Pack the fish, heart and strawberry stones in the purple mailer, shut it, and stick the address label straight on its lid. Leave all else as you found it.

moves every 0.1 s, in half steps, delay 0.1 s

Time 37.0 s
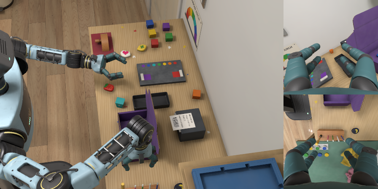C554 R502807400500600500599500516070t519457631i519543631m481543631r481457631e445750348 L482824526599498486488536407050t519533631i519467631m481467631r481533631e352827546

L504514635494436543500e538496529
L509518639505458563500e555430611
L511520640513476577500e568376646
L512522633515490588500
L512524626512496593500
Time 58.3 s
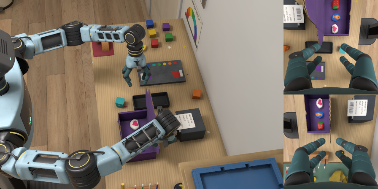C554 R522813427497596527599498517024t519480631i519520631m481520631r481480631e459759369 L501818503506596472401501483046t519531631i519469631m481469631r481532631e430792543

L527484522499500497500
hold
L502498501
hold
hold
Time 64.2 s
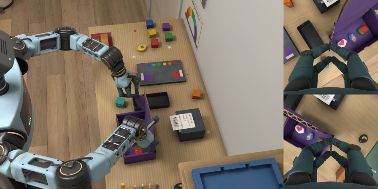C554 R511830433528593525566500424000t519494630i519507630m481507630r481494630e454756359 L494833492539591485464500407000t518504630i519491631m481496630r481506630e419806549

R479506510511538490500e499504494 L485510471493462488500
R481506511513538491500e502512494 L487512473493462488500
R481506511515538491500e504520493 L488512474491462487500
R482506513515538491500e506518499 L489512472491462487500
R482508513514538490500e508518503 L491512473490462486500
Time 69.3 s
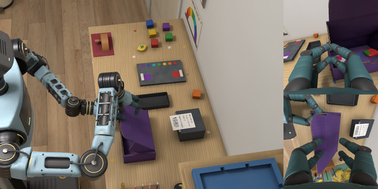C554 R491822463531595506593468517037t518474630i519527631m481528630r481473631e464788387 L485850483599516503500515401000t519505631i519492630m481497630r481507630e379838538

R489538498t500498501
R494542498t500497501r500497501
R498542499499500497500t500496501
R500542500501500491500
R503538499502500485500t500496501r500496501 Li499524485r500476485
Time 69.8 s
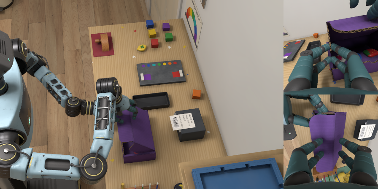C554 R489830463532594506593467517038t518473631i519527631m481528631r481475630e463793385 L485850483599516503500515401000t518506631i519492630m481497630r481507630e379838538

R503532499503500481500r500495502
R503522499504500483500e499504487
R503512499t500501500r500493502 Li499524485
Li499524485
Li499524485
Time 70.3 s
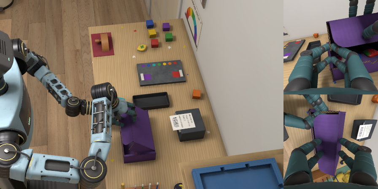C554 R490834463541591508589458517040t518472631i519527631m481528631r481471631e462794384 L485850483599516503500515401000t518505631i519492630m481497630r481507630e379838538

Rt500501500 Li499524485
Li499523487m500522487r500477486
R500498500 L499502502t500493497i499512495m500511495r500488495
R498494499501502498500r500498501 L499498502t500501500i500499500m500499500r500501500e490504496
R496488500501504498500r500499501 L484496499t500502500i500498500m500498500r500502500e475506491
R496488500r500499500 L463494498t500504500i500496500m500496500r500504500e460504496
R496490500500504500500r500501500 L446494513t500512500i500488500m500488500r500512500
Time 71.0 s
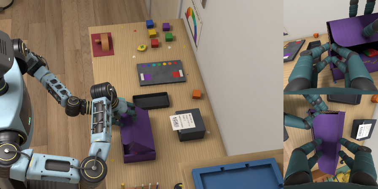C554 R490833463541591507589458516039t518472631i519527631m481528631r481470632e463794384 L485850483599516503500515401001t519508631i519490631m481494631r481509631e378838537

R497494498 L441492541t500512499i500489500m500488500r500514500
Rr500503500 L451494569498500503500t500508500i500494500m500490500r500508500e437456550
Rr500503499 L465494584494502510500r500502500e434450551
Rr500504499 L489488576488502523500e461454546
Rr500504499 L519478555480504539500e513462546
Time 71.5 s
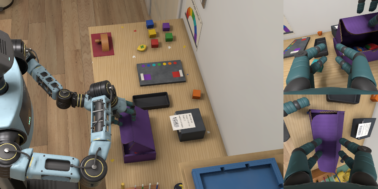C554 R489832463541591506590458514039t518472631i519527631m481528631r481470632e463794384 L474849494598518502499513401023t519519631i519481631m481482631r481520631e365832545

L555468533475504550500m500499500
L586460522474506555500
Rr500501500 L608456512474508555500
Rr500499500 L619456503473508554500
Rt500501499 L622462483475508550500e661482467
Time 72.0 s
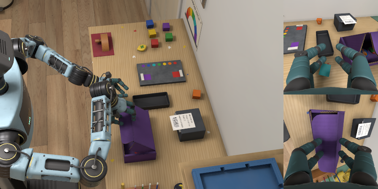C554 R489832463541591506590458514039t518472631i519527631m481528631r481473631e463794384 L487843503586551493494495400022t519520631i519481631m481481631r481519631e381825554

L621470463474508548500e661482444
L613484442478506543500e654478423
L604498422479506541500
Rt500499501 L589512405482506536500
L575524394484504533500
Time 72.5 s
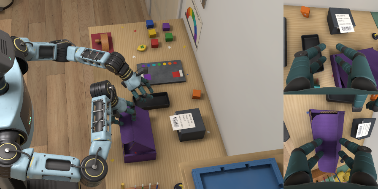C554 R489832463541591506590458514038t518473630i519527631m481528631r481473631e463794384 L514839495562575477495475403022t519519631i519481631m481481631r481519631e415820541

L560536391486502529500
L544548393489502524500
L523562415492502516500
L502574449
R498506499500500496500 L481568478
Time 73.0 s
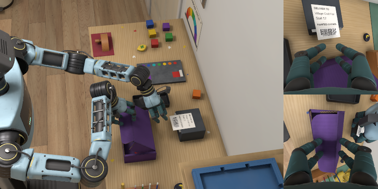C554 R489832463541591507590458514039t519473631i519527631m481528631r481472631e463794384 L527847472543584467498464407022t519519631i519481631m481481631r481519631e433814519

R499514502501500491500 L469548492
R500520500501500487500 L470524495500498500500
R500524500502500485500
R500526500 L492504497
R503526499
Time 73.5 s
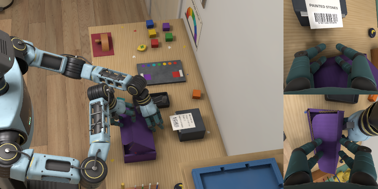C554 R489835463547588507587453514039t518472631i519527631m481528631r481472631e462795383 L523856469543584466499463407022t519519631i519481631m481481631r481519631e429819518

R504526500500500500500
R504526500500500504500
R504526500499500509500
R504526500497500512500
R504524500497500512500t500500499r500501501
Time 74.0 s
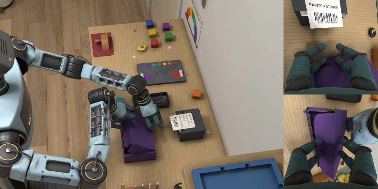C554 R490840463546589507588454514039t518472631i519527631m481528631r481472631e462797383 L522856469542584466499464407022t519519631i519481631m481481631r481519631e429819518

R506522502498500511500
R504516500499500509500
Rr500501500 Lm500500501
hold
Rt500502500i500496500m500494499r500506499
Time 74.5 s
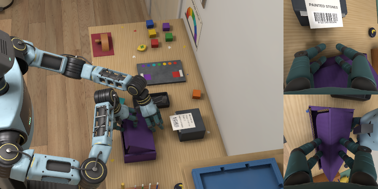C554 R491844463538592506591461514040t518472630i519528631m481528631r481472631e461799384 L522856469542584466499464407022t519519631i519481631m481481631r481519631e429819518

Rt500505500i500491499m500490498r500510498 Lm500501500
hold
Rm500492498
Rt500503499
Ri500495499m500495499r500507499 Lr500500501
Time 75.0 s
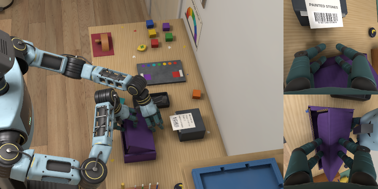C554 R491844463538592506591461514035t518474631i519525631m481525631r481474631e461799384 L522856469542584466499464407022t519519631i519481631m481481632r481519631e429819518

R497504501t500501499i500497499m500497499r500505499
R496510500502500494500t501500500i500499499m500498499r500503499 Lm500501499
R493518500502500489500t500499501m500499500
R491522499502500485500i500500501m500499500r500502499
R491522499i500500501r500502500 Lm500501500
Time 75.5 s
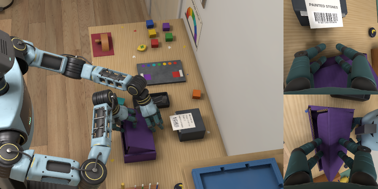C554 R490846463542590507589457514037t519472631i519526630m481526631r481472631e461800383 L522856469542584466499464407022t519519631i519481631m481481631r481519632e429819518

R494518498500500500500 Lm500501500r500500499
R496510500497500512500m500499500
R496506500495500523500t500501499
R496506500494500532500t500503499i500498500m500498500r500506499e503492514
R494508498495500537500t500505498i500496499m500495499r500509498
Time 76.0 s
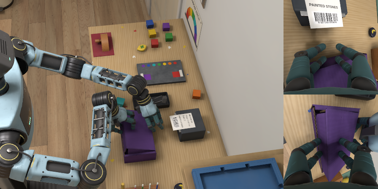C554 R489848463537593505591462514039t518471631i519527631m481527631r481471631e461801384 L522856469542584466499464407022t519519631i519481631m481481631r481519631e429819518

R494508498494500539500t500505499i500493498m500492498r500510498
R491510499493500541500t500502500i500495499m500494499r500506499
R491510499493500541500
R491512499495500542500i500496500m500496500r500503500
R493512500495500537500t500497501i500503501m500503501r500496501
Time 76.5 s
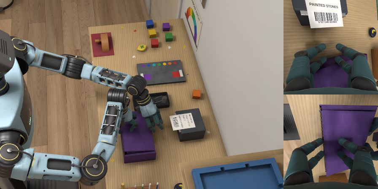C554 R487850462509600501599491515033t518475630i519525630m481524630r481477631e461800388 L522856469542584467499464407022t519519631i519481631m481481631r481519631e429819518

R494512498497498531500m500505501r500494501
R496508500497498519500i500505501m500505501r500495501 Lm500499500
Rm500504501r500498500
Rm500504501
hold
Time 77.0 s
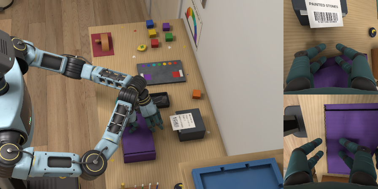C554 R486852462491600498598509515039t518472631i519528631m481527631r481473631e460801393 L522856469542584467499464407022t519519631i519481631m481481631r481519631e429819518

R498500499 L498498499500500500500
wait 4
R500502500m500503500 Lm500500501
R499504502501500503500 L497500501
R499506502
hold
hold
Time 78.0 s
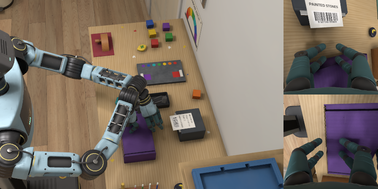C554 R486852462490600498598510515039t518472631i519528631m481528631r481473631e460801393 L522856469542584467499464407022t519519631i519481631m481481632r481519631e429819518

hold
R501480491500502500500t500498500i500504500m500504500r500498500 L500488507t500503499i500497500m500497499r500503500
R504460479500506500500m500505500 L502474515
R514442459501520498500i500502500m500501500r500498500 L502462523t500502500m500496499
R524440440502534497500i500499500m500499500 L501460524501502498500m500499500
R535448430503548495500i500499500m500498500 L502460523509508496500
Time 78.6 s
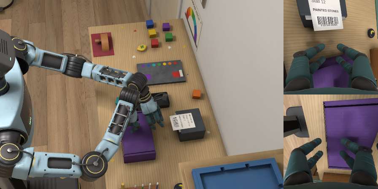C554 R487847459491600499599509511044t518471631i519531631m481532631r481471631e461799390 L523853471542584467499464407027t519522631i519478631m481478631r481522631e430818519

R539458428502556494500 L504464519521516492500
R541466429502560494500 L504474512533524490500
R541468429502562494500 L502484504542532486500
R542468427502562494500 L501490498545536486500
R541468429502560494500e495484452 L502494494546536484500
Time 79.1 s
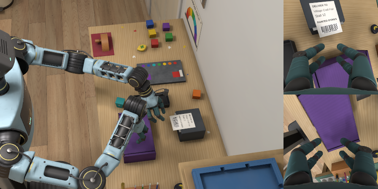C554 R496837443496600504595505469043t518471631i519530631m481530631r481471631e461797376 L524846475543587476484481403028t519522631i519478631m481478631r481522631e432814521

R541468429500560493500 L504494493546536484500
R540468430500560493500 L505494492546536484500
R540468430503560492500 L506492490546536484500
R540470430503560492500 L508492488546536484500
R541468431503562492500 L508492488546536484500
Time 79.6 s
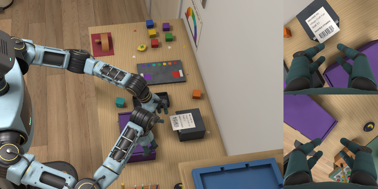C554 R507829426505600506567502426043t518471631i519530631m481530631r481471631e459794363 L526845474551586496455523414028t519522631i519478631m481478631r481522631e435809519

R541468431500562493500 L508492488546536484500e512478493
R540470433500558493500 L508492491546536484500
R537472438502554494500 L508492491546538484500
R531476448502546494500 L508494491546538484500
R519480462500534496500 L509492489546536484500
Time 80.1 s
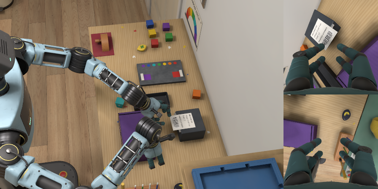C554 R516824412511599504531500405043t518471631i519530631m481530631r481471631e457792359 L528844472561579509440553440028t519522631i519478631m481478631r481522631e437806518

R511488479499520497500 L508492491546534484500
R503494492 L505492492542532486500
L504494493534528488500
L502496497525520490500
L501498498513512494500
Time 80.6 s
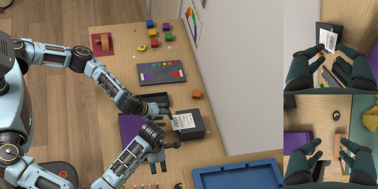C554 R519821406514599502515500401043t518471631i519530631m481530631r481471631e457791357 L531842469573566516436575481028t519522631i519478631m481478631r481522631e438804517

hold
hold
L498498503500500500500
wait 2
L497498501
hold
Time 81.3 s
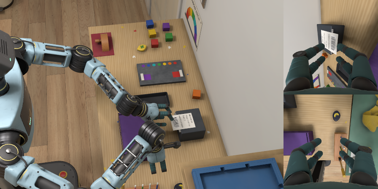C554 R519821407514599502515500401043t518471631i519530631m481530631r481471631e457791357 L531842469575564516437577487028t519522631i519478631m481478631r481522631e438804518

R498498503 L496498502
hold
hold
R496498502
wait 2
R497498501 L506516502
L514536504500502500500
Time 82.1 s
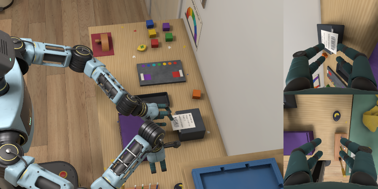C554 R519821407514599502515500401043t518471631i519530631m481530631r481471631e457791358 L531842469575564516437577487028t519522631i519478631m481478631r481522631e438804518

L523552505500504500500
L527556506
L531542508e503502469
L531526508e505494470
L520508506
